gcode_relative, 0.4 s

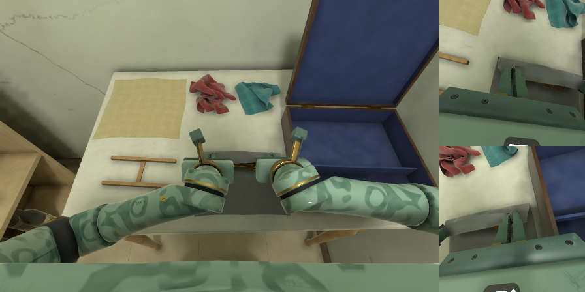R 402 -137 72, 69 -1 -73, -1 -100 0, 6. L 404 25 67, 70 -1 -72, -1 -100 0, 6. Base. Head 0 58. Camera 133 0 566, 53 0 -85, 0 -100 0

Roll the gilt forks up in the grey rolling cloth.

T1 G91 G1 X-13.3 Y-1.0 Z-19.4 A0.0 B0.0 C0.0 S5.1
T2 G91 G1 X-6.5 Y1.3 Z-16.6 A0.0 B0.0 C0.0 S4.6
